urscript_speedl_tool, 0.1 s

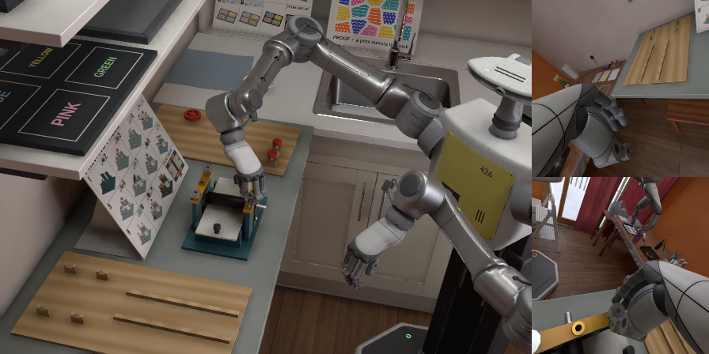R 21 1073 1349, 0 100 0, 56 0 -83, 20, tips 16 32 134, 26 69 135, 7 68 135, -11 46 60. L 272 1052 1062, 0 100 1, 84 0 54, 30, tips 15 -28 134, 25 -74 135, 7 -73 135, -11 -74 131. Base. Camera 1235, 4 60 80, 100 -6 0

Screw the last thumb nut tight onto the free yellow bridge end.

speedl(in_tool([0.000, -0.006, 0.031, 0.04, 0.05, 0.00]), a=5) # right
rq_move(242) # right
set_thumb([0.000, 0.000, 0.000]) # right
set_index([0.000, 0.000, 0.000]) # right
set_middle([0.000, 0.000, 0.000]) # right
set_ring([0.000, 0.000, 0.000]) # right
speedl(in_tool([0.000, 0.000, 0.000, 0.00, 0.00, 0.00]), a=5) # left
rq_move(182) # left
set_thumb([0.000, 0.000, 0.000]) # left
set_index([0.000, 0.000, 0.000]) # left
set_middle([0.000, 0.000, 0.000]) # left
set_ring([0.000, 0.000, 0.000]) # left
set_base([0.000, 0.000, 0.00])
